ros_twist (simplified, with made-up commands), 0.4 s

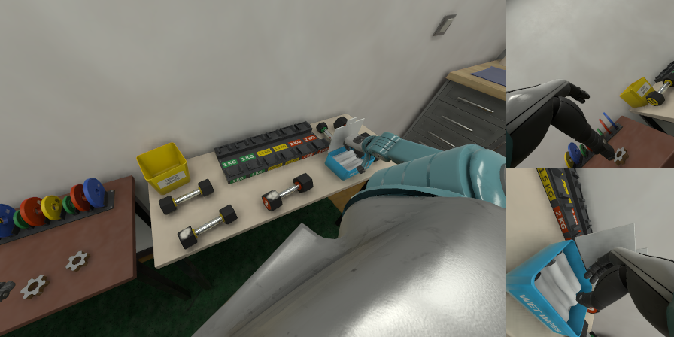R 227 -743 89, -6 -54 -84, 96 -26 10, 31, tips 15 24 124, 21 70 126, 4 70 125. L 421 261 186, 61 -43 -67, -55 38 -75, 96, tips 15 12 123, 21 -106 124, 4 -106 125. Base. Head -43 49. Camera 105 -53 621, 48 -45 -75, -68 -73 0

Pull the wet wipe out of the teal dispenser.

right_twist: {linear: {x: 0.001, y: 0.001, z: -0.108}, angular: {x: 0.00, y: 0.00, z: 0.00}}
right_gripper: {position: 0.020}
right_thumb: {thumb_x: 0.000, thumb_y: 0.013, thumb_z: 0.000}
right_index: {index_x: 0.000, index_y: -0.016, index_z: 0.002}
right_middle: {middle_x: 0.000, middle_y: -0.013, middle_z: 0.001}
left_twist: {linear: {x: 0.000, y: 0.000, z: 0.000}, angular: {x: 0.00, y: 0.00, z: 0.00}}
left_gripper: {position: 0.096}
left_thumb: {thumb_x: 0.000, thumb_y: 0.000, thumb_z: 0.000}
left_index: {index_x: 0.000, index_y: 0.000, index_z: 0.000}
left_middle: {middle_x: 0.000, middle_y: 0.000, middle_z: 0.000}
cmd_vel: {linear: {x: 0.000, y: 0.000}, angular: {z: 0.000}}
head: {pan: 0.00, tilt: 0.00}
